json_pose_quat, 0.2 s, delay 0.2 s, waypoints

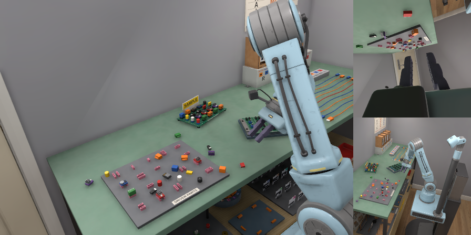R 377 -114 112, 20 72 -66, -97 26 0, 25. Base. Camera -110 469 577, 75 -47 -47, -57 -82 -8
{"arm": {"position": [0.377, -0.114, 0.112], "rotation": [0.329, -0.555, 0.723, 0.249], "gripper": 0.025}, "base": [0.000, 0.000, 0.000]}

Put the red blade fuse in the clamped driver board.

{"arm": {"position": [0.373, -0.116, 0.035], "rotation": [0.414, -0.423, 0.773, 0.227]}, "base": [0.000, 0.001, 0.000]}
